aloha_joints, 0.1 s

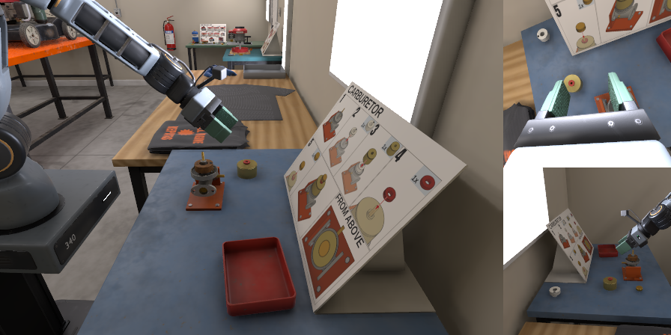R joints -29 8 125 -80 26 -75, 504 157 162, 74 -8 -67, -12 -99 -1, 64. Torso joints 460. Camera 591 -518 427, -3 87 -48, 100 4 0
[-0.514, 0.135, 2.183, -1.393, 0.456, -1.304, 0.68, 0.460]

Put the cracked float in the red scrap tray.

[-0.472, 0.009, 2.321, -1.419, 0.461, -1.281, 0.68, 0.460]
